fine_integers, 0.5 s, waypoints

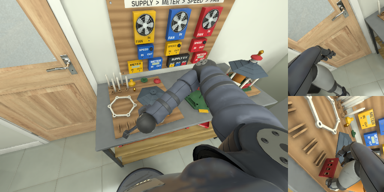R 388 -181 54, 0 -42 -91, 100 1 0, 40, tips 15 9 124, 15 85 126, 6 43 74, -10 40 66, -21 39 60. L 421 340 312, 0 0 -100, -100 0 0, 96, tips 15 12 123, 21 -106 124, 4 -106 125, -13 -107 122, -28 -104 102. Base. Camera 121 -32 601, 59 -27 -76, -41 -91 0
38795,-18139,5382,19712,19861,-4395,4039,1498,869,12440,1514,8480,12553,637,4336,7409,-964,4006,6576,-2130,3897,5955,42067,34016,31211,22214,-22202,1,9600,1509,1201,12308,2107,-10571,12421,399,-10626,12528,-1252,-10684,12157,-2814,-10442,10219,0,0,0

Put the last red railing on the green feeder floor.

38821,-18118,6007,19714,19860,-4384,2202,1482,1418,12443,1501,7855,12557,637,4336,7159,-964,4006,6326,-2130,3897,5755,42065,34001,31215,22223,-22213,11,9600,1509,1200,12309,2107,-10571,12421,399,-10626,12528,-1252,-10684,12157,-2815,-10442,10219,-16,0,-3
